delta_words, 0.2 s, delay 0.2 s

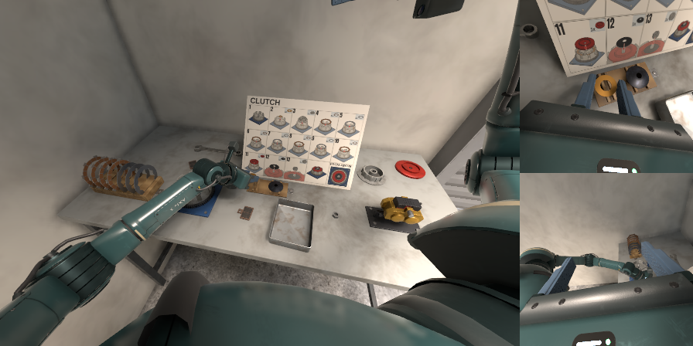R 111 -5 303, -98 21 3, 5 9 99, 110. L -32 471 474, 50 64 58, 76 0 -65, 35. Base. Head -19 44. Camera 534, 0 69 72, 100 0 0

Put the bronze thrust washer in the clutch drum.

R left 1 L left 89 up 33 near 20 tipaway 0 close 35 B500500500 E500500
